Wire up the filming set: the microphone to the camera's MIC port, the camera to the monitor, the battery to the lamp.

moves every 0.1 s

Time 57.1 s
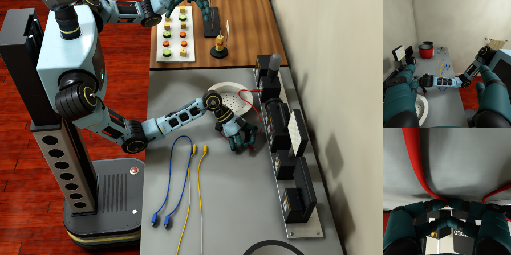C550 R552781455563565457556500583002t519491608i519509609m481506610r481495610e448766455 L497688525492522403401489506112t519566631i519434631m481434631r481566631e455735594

R499496500t500505497i500493495m500491493r500509493
R499489500
R499482501500498500500i500491494m500490492r500510492
R498477502500493500500t500506496
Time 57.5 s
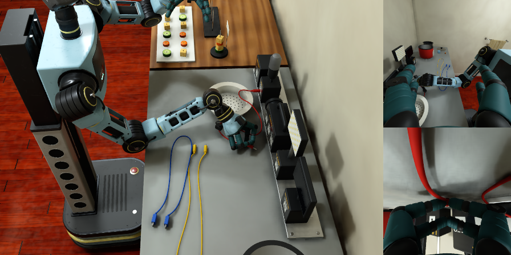C550 R552778455563565458556500583002t519491609i519509609m481505610r481495610e448766455 L497688525492522403401489506112t519566631i519434631m481434631r481566631e455735594

R498475504500487500500i500490493m500489492r500511492
R497475505500482500500t500507495i500490492m500489491r500511491
R497476507500478500500
R497476509500476499500
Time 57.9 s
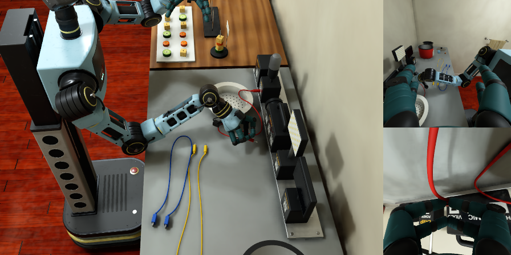C550 R552771457569565469541500591002t519491608i519509609m481505609r481495610e448767453 L497688525492522403401489506112t519566631i519434631m481434631r481566631e455735594

R496477510499476499500
R496477512499475499500
R497478513499476499500
R500480514500477500500
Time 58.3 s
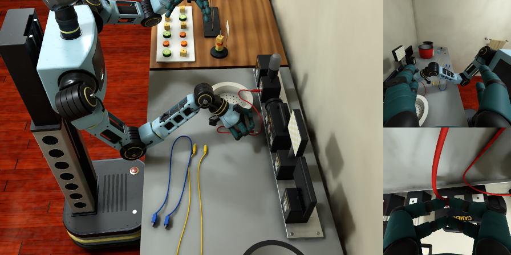C550 R551764461576564488516500599002t519491608i519509609m481505609r481495610e447768449 L497688525492522403401489506112t519566631i519434631m481434631r481566631e455735594

R503484513500480500500
R507489510500486500500
R508494506500491500500
R507497503
